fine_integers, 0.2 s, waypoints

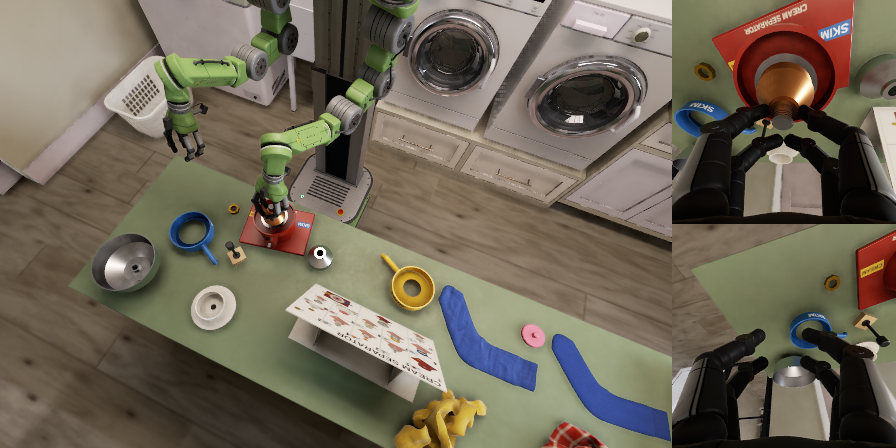R 577 -261 244, 32 -7 -95, 22 98 0, 40, tips 18 -28 147, 18 28 147, -18 27 146, -18 -28 146. L 624 51 163, 31 -8 -95, 12 99 -4, 28, tips 18 21 147, 18 -23 147, -18 -8 142, -18 8 142. Base. Camera 981 417 1080, -40 -15 -90, -41 91 3
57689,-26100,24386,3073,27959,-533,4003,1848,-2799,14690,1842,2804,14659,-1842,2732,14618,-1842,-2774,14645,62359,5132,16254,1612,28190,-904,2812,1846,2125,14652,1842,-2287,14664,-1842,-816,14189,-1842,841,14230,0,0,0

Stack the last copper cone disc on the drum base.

57699,-26065,24384,3070,27899,-620,4081,1848,-2842,14678,1842,2903,14646,-1842,2752,14617,-1842,-2773,14717,62359,5120,15849,1608,28193,-907,1434,1842,2020,14599,1842,-2144,14614,-1842,-866,14198,-1842,893,14230,-9,-64,1
